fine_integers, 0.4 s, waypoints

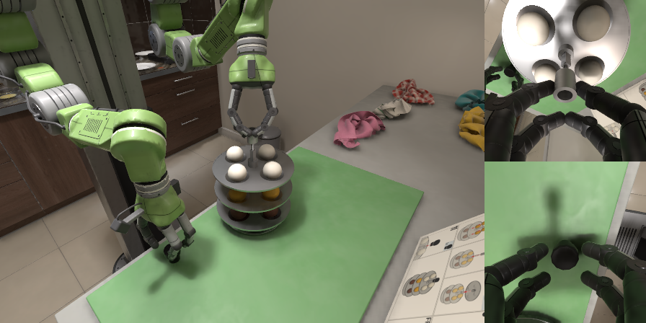R 480 -158 66, -1 0 -100, -98 -18 1, 35, tips 19 -25 147, 18 26 147, -18 25 147, -18 -25 147. L 530 57 261, 24 -29 -93, 76 65 0, 18, tips 18 16 147, 18 -17 147, -18 -6 143, -18 7 143. Base. Camera 852 -306 503, -59 60 -55, 73 68 -3
48050,-15811,6617,24128,-20071,-86,3472,1852,-2522,14713,1842,2551,14672,-1842,2532,14689,-1842,-2524,14692,52985,5739,26114,11666,25266,-2282,1759,1849,1617,14667,1842,-1742,14717,-1842,-634,14316,-1842,705,14336,0,0,0

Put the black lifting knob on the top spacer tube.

48055,-15766,4421,24139,-20092,-32,1539,1852,-1377,14713,1842,1480,14671,-1842,1456,14689,-1842,-1439,14693,53029,5836,23987,11667,25276,-2283,251,1846,610,14296,1842,-142,14103,-1842,-276,14145,-1842,347,14167,15,11,1
